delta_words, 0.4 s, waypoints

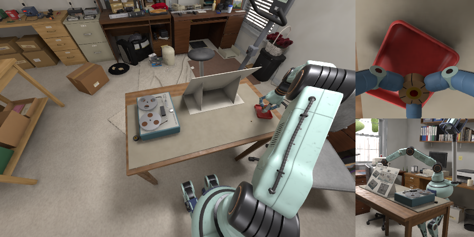R 576 616 498, 0 100 1, -99 0 14, 26, tips 0 -22 132, 18 10 131, -18 9 131. Base. Camera 665, 0 82 57, 100 0 0

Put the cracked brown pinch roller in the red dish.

R down 28 away 2 tipaway 0 close 14t500508496i488493493m510493493 B500500500
